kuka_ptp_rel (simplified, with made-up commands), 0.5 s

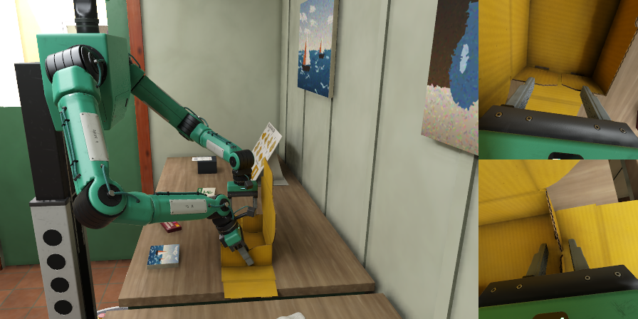R joints 17 39 -51 92 15 -54 52, 558 -277 33, 49 -1 -87, -2 -100 0, 36. L joints 47 6 -76 69 47 -82 -30, 562 -42 87, 1 0 -100, -100 2 -1, 80. Torso joints 870. Base. Camera 434 -1350 668, 9 96 -27, 100 -9 -1

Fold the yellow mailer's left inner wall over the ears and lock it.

R: PTP_REL {A1 0.09, A2 -0.05, A3 0.00, A4 -0.09, A5 0.15, A6 0.01, A7 -0.08}
R: GRIP(0.0)
